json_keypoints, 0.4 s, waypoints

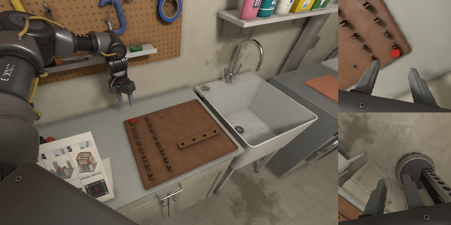R 341 -391 1198, 0 0 -100, -94 -33 0, 30. L 563 470 1068, 0 0 -100, -5 100 0, 51. Base. Head 25 46. Camera 124 34 1589, 63 29 -72, 42 -91 0
{"right": {"points": [341.1, -391.2, 1318.2, 364.4, -382.7, 1198.1, 317.2, -399.2, 1198.2]}, "left": {"points": [563.1, 470.4, 1187.8, 561.0, 505.4, 1067.8, 564.4, 434.9, 1067.9]}, "base": [0.0, 0.0, 0.000], "head": [0.430, 0.801]}

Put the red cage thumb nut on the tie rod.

{"right": {"points": [341.0, -391.6, 1318.0, 364.2, -383.1, 1197.9, 317.1, -399.6, 1198.0]}, "left": {"points": [575.9, 476.7, 1066.7, 573.8, 511.8, 946.7, 578.0, 441.4, 946.7]}, "head": [0.429, 0.803]}
